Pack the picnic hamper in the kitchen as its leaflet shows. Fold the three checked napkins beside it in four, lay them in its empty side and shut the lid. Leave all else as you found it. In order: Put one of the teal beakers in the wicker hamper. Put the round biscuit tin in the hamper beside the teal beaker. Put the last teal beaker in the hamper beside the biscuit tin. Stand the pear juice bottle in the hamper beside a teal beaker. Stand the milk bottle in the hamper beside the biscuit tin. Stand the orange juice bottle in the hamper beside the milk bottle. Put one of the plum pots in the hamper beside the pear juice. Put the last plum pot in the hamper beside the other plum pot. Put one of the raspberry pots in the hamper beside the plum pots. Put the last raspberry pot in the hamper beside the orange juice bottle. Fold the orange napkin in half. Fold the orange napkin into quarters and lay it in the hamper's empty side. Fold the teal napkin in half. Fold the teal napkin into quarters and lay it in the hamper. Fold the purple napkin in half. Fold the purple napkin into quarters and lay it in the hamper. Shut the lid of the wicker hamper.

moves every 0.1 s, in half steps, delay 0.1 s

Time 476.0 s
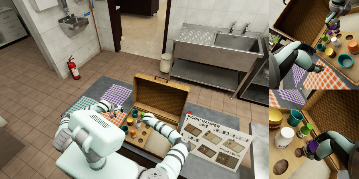C545 R517760416500600500516500599030t513516604i518560605m503558606e559700335 L461730415500600500431500428051t513493604i518429605m503429605e375710387

R503532498
R502520496
R500508497
R500500497 L500496497
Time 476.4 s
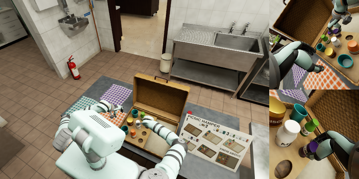C545 R517768417500600500516500599030t513516604i518560605m503558606e557703335 L461730415500600500431500428051t513493604i518429605m503429605e375710387

hold
hold
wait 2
R502496496 L502498496
R505496496
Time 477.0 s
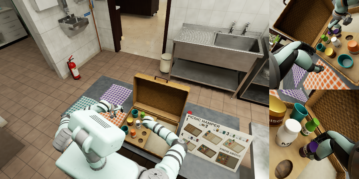C545 R517768417500600501516499599030t513516604i518560605m503558606e556704335 L461730415500600500431500428051t513493604i518429605m503429605e375710387

L503496498
hold
hold
R499498498
hold
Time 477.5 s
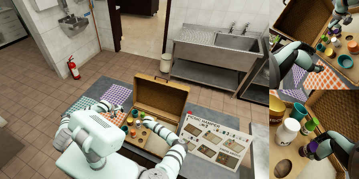C545 R518768417500600501516499599030t513516604i518560605m503558606e557704335 L461730415500600500431500428051t513493604i518429605m503429605e375710388

R499498498
R499500498
R500502497
R500504497
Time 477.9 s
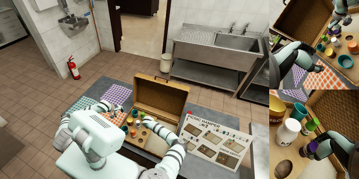C545 R518769417500600501516499599030t513516604i518560605m503558606e556704335 L461730415500600500431500428051t513493604i518429605m503429605e375710388

R500506497
R500506497
R500506497
R500506497
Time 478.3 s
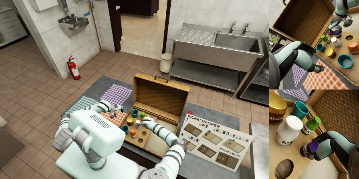C545 R518771417500600501516499599030t513516604i518560605m503558606e556705335 L461730415500600500431500428051t513493604i518429605m503429605e375710388

R500506497
R500508497
R500508497
R500506497
